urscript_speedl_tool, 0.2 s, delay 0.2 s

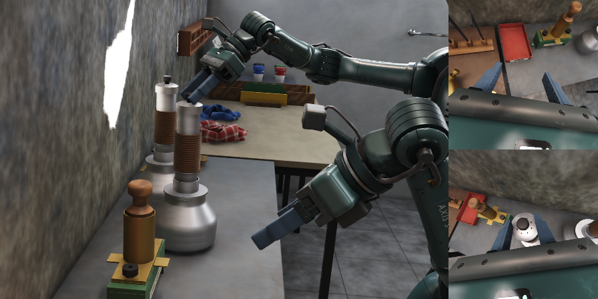R -58 229 1183, -66 69 -29, -40 1 92, 42. L 84 285 649, -64 70 31, 44 0 90, 78. Base. Camera 1393, 2 28 96, 100 -6 0

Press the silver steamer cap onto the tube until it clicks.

speedl(in_tool([-0.025, -0.006, -0.149, 0.00, 0.00, 0.00]), a=5) # right
rq_move(159) # right
speedl(in_tool([0.000, 0.000, 0.000, 0.00, 0.00, 0.00]), a=5) # left
rq_move(74) # left
set_base([0.000, 0.000, 0.00])
